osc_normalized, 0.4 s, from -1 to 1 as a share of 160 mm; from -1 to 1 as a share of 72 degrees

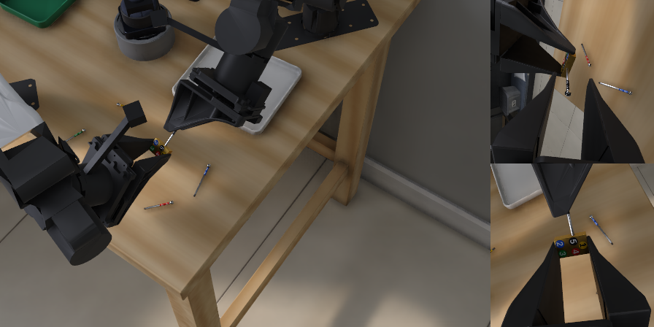R 298 -34 896, -37 65 -67, 89 45 -5, 30. L 276 3 919, 36 -63 -69, -45 53 -72, 32. Camera 826 -34 1676, -51 12 -85, 28 96 -3

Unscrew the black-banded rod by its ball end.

[0.000, 0.000, 0.000, 0.000, 0.000, 0.000, 0.48, 0.022, 0.028, 0.022, 0.239, -0.429, -0.482, 0.15]
